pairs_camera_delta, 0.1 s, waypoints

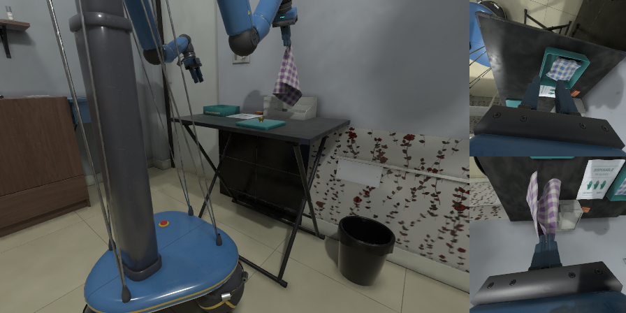R 229 -502 982, 26 69 67, -87 -13 48, 2. L -212 -448 1315, 33 92 21, 56 -37 74, 31. Base. Camera 922, 0 -95 -31

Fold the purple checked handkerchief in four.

R: position x=-50 y=-10 z=-3 rotation rx=+0.3 ry=-0.1 rz=+0.0 grip=+3 | L: position x=-2 y=+0 z=+0 rotation rx=+0.1 ry=+0.6 rz=-0.3 | base forward=+0 left=+0 turn_left=+0.0
